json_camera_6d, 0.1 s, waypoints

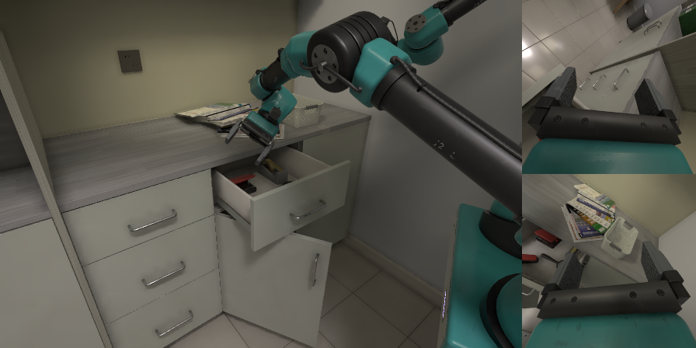R 326 -369 948, -75 -4 67, 38 -84 38, 94. L -47 -70 813, -55 77 -32, -81 -58 1, 94. Camera 1269, 1 -88 -47
{"right": {"position": [0.326, -0.369, 0.948], "rotation": [-0.545, -0.540, -0.642, 0.384, -0.841, 0.382], "gripper": 0.094}, "left": {"position": [-0.047, -0.070, 0.813], "rotation": [0.178, -0.264, -0.948, -0.813, -0.583, 0.009], "gripper": 0.094}}

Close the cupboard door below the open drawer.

{"right": {"position": [0.326, -0.369, 0.948], "rotation": [-0.545, -0.540, -0.641, 0.384, -0.841, 0.381], "gripper": 0.094}, "left": {"position": [-0.058, -0.067, 0.800], "rotation": [0.174, -0.267, -0.948, -0.811, -0.585, 0.016], "gripper": 0.094}}
